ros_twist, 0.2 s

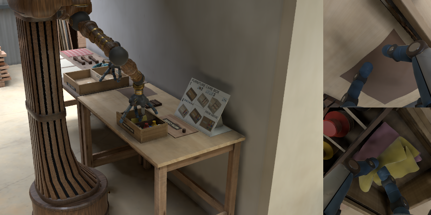R 379 -445 926, 0 -1 -100, 0 100 -1, 1, tips 0 -10 180, 136 0 165, 0 11 180, -136 0 165. L 569 261 964, 0 1 -100, 0 100 1, 31, tips 0 26 179, 146 0 157, 0 -25 178, -146 0 157. Base. Camera -839 -2602 2045, 50 77 -39, 84 -54 1

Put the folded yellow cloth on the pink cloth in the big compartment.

right_twist: {linear: {x: -0.002, y: -0.011, z: -0.032}, angular: {x: 0.00, y: 0.00, z: 0.00}}
right_gripper: {position: 0.000}
right_thumb: {thumb_x: 0.000, thumb_y: 0.000, thumb_z: 0.000}
right_index: {index_x: 0.005, index_y: 0.000, index_z: -0.005}
right_middle: {middle_x: 0.000, middle_y: 0.000, middle_z: 0.000}
right_ring: {ring_x: -0.005, ring_y: 0.000, ring_z: 0.001}
left_twist: {linear: {x: 0.000, y: 0.000, z: 0.000}, angular: {x: 0.00, y: 0.00, z: 0.00}}
left_gripper: {position: 0.031}
left_thumb: {thumb_x: 0.000, thumb_y: 0.000, thumb_z: 0.000}
left_index: {index_x: 0.000, index_y: 0.000, index_z: 0.000}
left_middle: {middle_x: 0.000, middle_y: 0.000, middle_z: 0.000}
left_ring: {ring_x: 0.000, ring_y: 0.000, ring_z: 0.000}
cmd_vel: {linear: {x: 0.000, y: 0.000}, angular: {z: 0.00}}
